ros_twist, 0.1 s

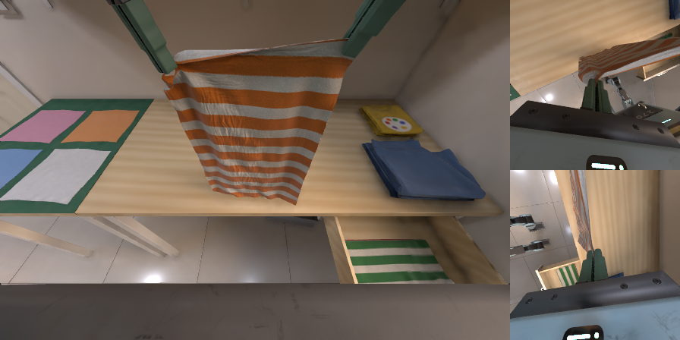R 447 -123 1236, 30 21 -93, 95 1 31, 2. L 452 126 1213, 10 -21 -97, -58 -81 11, 3. Base. Head 0 52. Camera 190 0 1302, 62 0 -78, 0 -100 0

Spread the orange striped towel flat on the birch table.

right_twist: {linear: {x: -0.111, y: -0.002, z: -0.080}, angular: {x: -0.04, y: 0.22, z: 0.00}}
right_gripper: {position: 0.002}
left_twist: {linear: {x: -0.120, y: -0.002, z: -0.083}, angular: {x: 0.00, y: 0.06, z: -0.02}}
left_gripper: {position: 0.002}
cmd_vel: {linear: {x: 0.000, y: 0.000}, angular: {z: 0.00}}
head: {pan: 0.00, tilt: 0.00}
